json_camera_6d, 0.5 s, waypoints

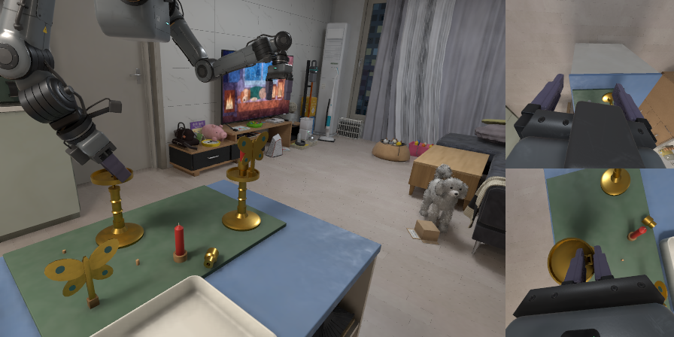R -310 11 674, 33 66 67, 74 26 -62, 19. L 101 -290 1166, -6 98 18, 65 17 -74, 94. Base. Camera 456, 5 -94 -34
{"right": {"position": [-0.310, 0.011, 0.674], "rotation": [0.587, -0.702, 0.404, 0.741, 0.263, -0.618], "gripper": 0.019}, "left": {"position": [0.101, -0.290, 1.166], "rotation": [0.759, -0.068, 0.647, 0.648, 0.174, -0.742], "gripper": 0.094}, "base": [0.000, 0.000, 0.000]}

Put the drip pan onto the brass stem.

{"right": {"position": [-0.311, 0.013, 0.674], "rotation": [0.588, -0.701, 0.404, 0.741, 0.265, -0.618], "gripper": 0.000}, "left": {"position": [0.101, -0.290, 1.166], "rotation": [0.759, -0.068, 0.647, 0.648, 0.173, -0.742], "gripper": 0.094}, "base": [0.000, 0.000, 0.000]}
